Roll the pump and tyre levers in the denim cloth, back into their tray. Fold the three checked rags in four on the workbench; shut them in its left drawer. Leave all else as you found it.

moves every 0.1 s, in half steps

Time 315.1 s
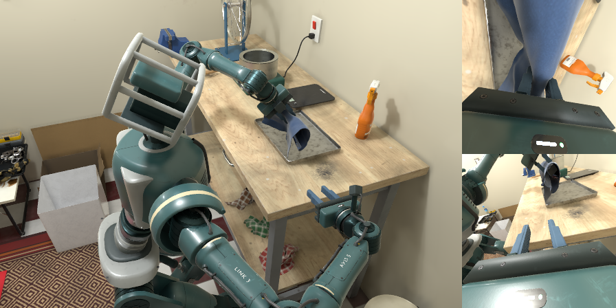C538 R557676431466518592594500535037e524665327 L551666514561576522571435526024e463623554

hold
hold
hold
hold
hold
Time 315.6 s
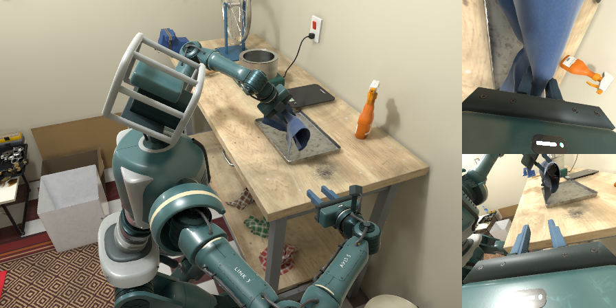C538 R557676431465518592594500535037e524665327 L551666514561576522571435526024e463623554

hold
hold
hold
hold
hold
hold
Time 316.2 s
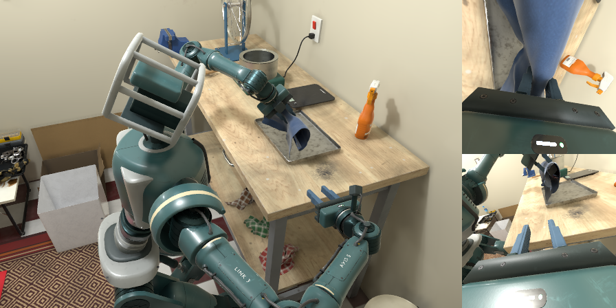C538 R557676431466518592594500535037e524665327 L551666514561576522571435526024e463623554

hold
hold
hold
hold
hold
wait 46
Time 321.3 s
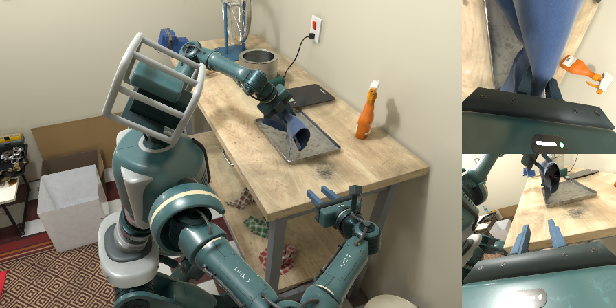C538 R557676431466518592594500535037e524665327 L551666514561576522571435526024e463623554

hold
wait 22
R501502501 L503500503
R504504502503500500500 L507500507
R507506504 L512502516500500497500
R508506506503500500500 L518504524502500496500
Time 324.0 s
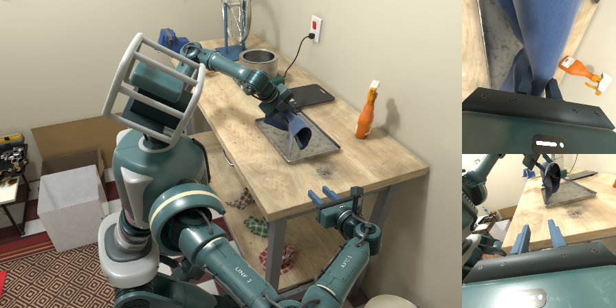C538 R559677432466517592594500535037e525666327 L553666517562575522571434526024e463624555

R513508507504500502500 L523504530503500494500
R515510507 L526504533503500494500
R515510507504502502500 L525508532502500493500
R513510507504502502500 L525508532502500493500
R513510507504500502500 L519512526503500494500
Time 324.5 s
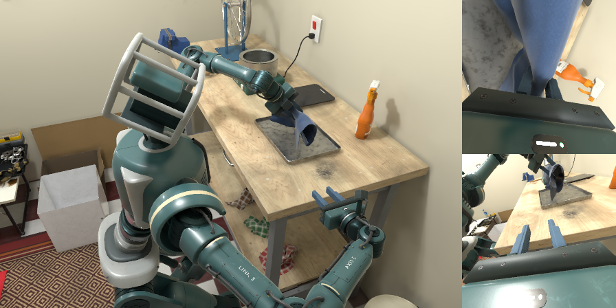C538 R562679434466513593594500534037e527668330 L559668525565572524567430525024e463628557

R515510507504500502500 L515518522
R515510507504500502500 L507520513500500497500
R514510506504500502500 L500522508e497504503
R513510507504500502500 L496522501
R513510507 L493520496
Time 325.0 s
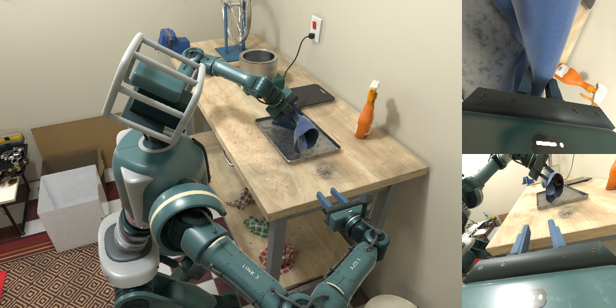C538 R566683436466508594594500535037e530671333 L561675528567570524566429524024e463630558

R514510509504500502500 L490524496
R515510507504500502500 L489522497
R514510506504500502500 L489520497498500507500
R513508507504500502500e510502513 L486520494494500514500
R515510507504502502500 L485520493493500518500
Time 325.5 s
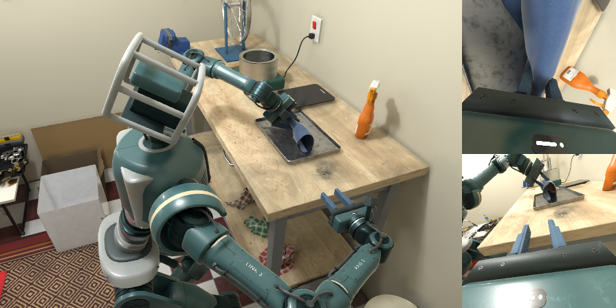C538 R570685438465505594594500535037e533673337 L558680527563574523570433526024e463632559

R515510507504500502500 L482518493492500521500
R514512509504500502500 L482518493491500522500
R513508507 L482516493491500522500
R513508507503500500500 L482514493492500521500
R513508505504500502500 L483512494494500520500
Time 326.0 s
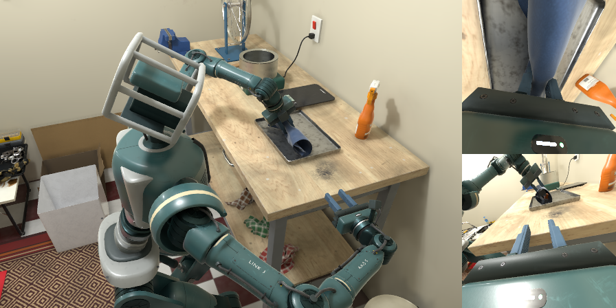C538 R574688440466501594594499534037e535675341 L553686525545588516582452530024e465632558

R508506503 L487508495495500513500
R504504502 L492504497497500508500
hold
L500502500
hold
